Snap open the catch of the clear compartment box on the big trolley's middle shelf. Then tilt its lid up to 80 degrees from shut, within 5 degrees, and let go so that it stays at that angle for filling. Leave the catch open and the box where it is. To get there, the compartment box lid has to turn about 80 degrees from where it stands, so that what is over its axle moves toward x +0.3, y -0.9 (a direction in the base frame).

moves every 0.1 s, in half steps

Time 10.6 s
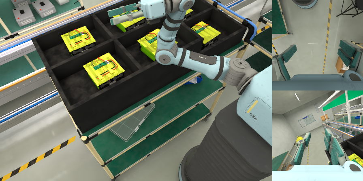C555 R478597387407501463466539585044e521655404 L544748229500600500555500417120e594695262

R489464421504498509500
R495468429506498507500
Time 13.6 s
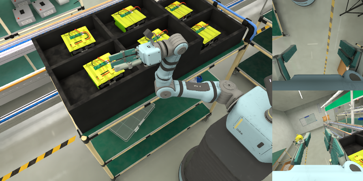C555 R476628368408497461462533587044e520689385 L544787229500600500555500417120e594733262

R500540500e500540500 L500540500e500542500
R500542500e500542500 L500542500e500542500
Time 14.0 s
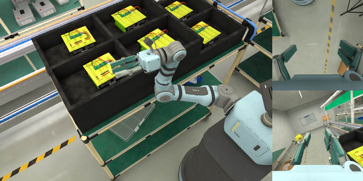C555 R475637368408497461462533587044e520697385 L544797229500600500555500417120e594742262

R502544500e500544502 L500544500e500544500
R502540500e500540500 L500540500e500542500
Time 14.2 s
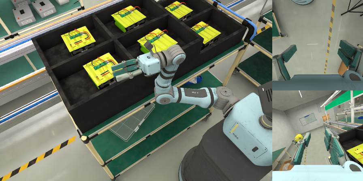C555 R475642368408497461462533587044e520702385 L544802229500600500555500417120e594746262

R500540502e500540500 L500538500e500542500
R500542500e500542500 L502542500e500546500
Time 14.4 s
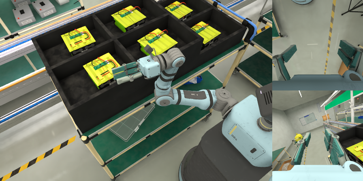C555 R475646368408498461462533587044e520706385 L544806229500600500555500417120e594750262

R500544500e500544500 L502544500e500544500
R502544500e500544500 L500544500e500544500
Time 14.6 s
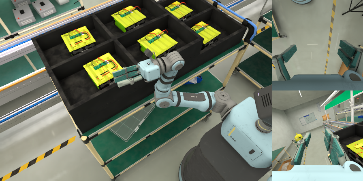C555 R475650368408497461462533587044e520711385 L544809228500600500555500417120e594755262

R500544500e500544500 L500544500e500544500
R500544500e500544500 L500544502e500544500
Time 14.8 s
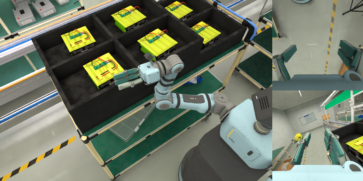C555 R475654368408497461462533587044e520715385 L544814228500600500555500417120e594760262

R500542500e500544500 L500544500e500544500
R502536500e502536498 L500536500e500542500
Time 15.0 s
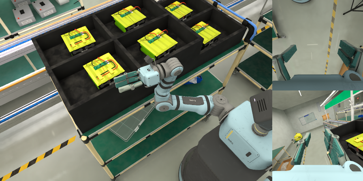C555 R475660368408497461462533587044e520719385 L544819229500600500555500417120e594764262

R502530500e503530495 L502530500e500542500
R502522500e503522495 L500522500e500532500
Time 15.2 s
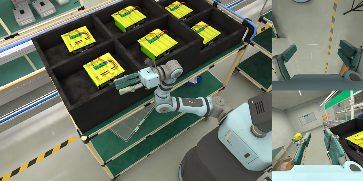C555 R475662368408497461462533587044e520723385 L544822229500600500555500417120e594768262

R500514500 L500514500
hold
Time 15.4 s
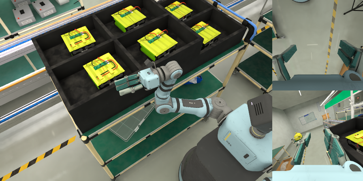C555 R475664368408498461462533587044e521724384 L544823229500600500555500417120e594771262

hold
hold
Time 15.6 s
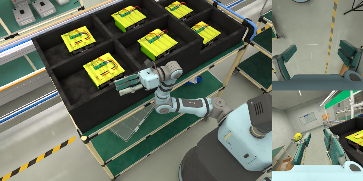C555 R475664368408497461462533587044e521724385 L544823229500600500555500417120e594770262

hold
R495540478510506508500
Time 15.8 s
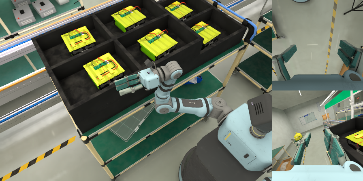C555 R475664367408497461462532587044e521724385 L544823229500600500555500417120e594770262

R491580459518512517500
R488604452521514520500
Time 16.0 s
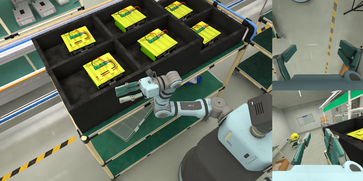C555 R475671364407494464464525590044e519734383 L544823229500600500555500417120e594770262

R490610455522512518500
R498610464522510516500
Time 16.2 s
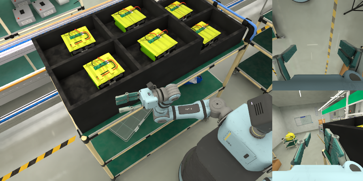C555 R474682359406490468467516593044e519747382 L544823228500600500555500417120e594770262

R504612471523508513500
R505614476523506511500
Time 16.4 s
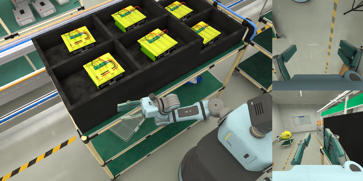C555 R474696356405487471470505595044e521760383 L544823229500600500555500417120e594770262

R506614482522506508500
R510616488524508507500
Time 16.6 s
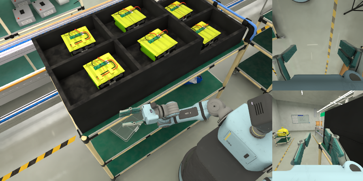C555 R475705354405486472472498596044e524771386 L544823229500600500555500417120e594770262

R511614496524508505500
R513616501526508505500
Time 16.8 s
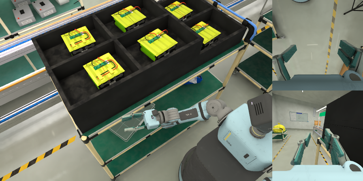C555 R476717354405486474475490596044e530782389 L544823229500600500555500417120e594770262

R514616509527508502500
R514618516529508502500
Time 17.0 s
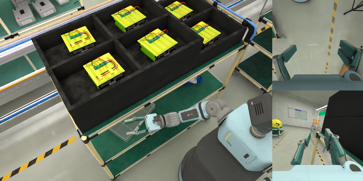C555 R478731355404487476479478595044e537790394 L544823229500600500555500417120e594770262

R513616522529510500500
R514614526531510500500
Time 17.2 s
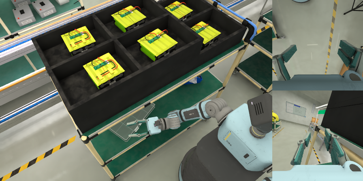C555 R479743357403488478482469593044e545797402 L544823229500600500555500417120e594770262

R513610530533510499500
R512612536535512499500
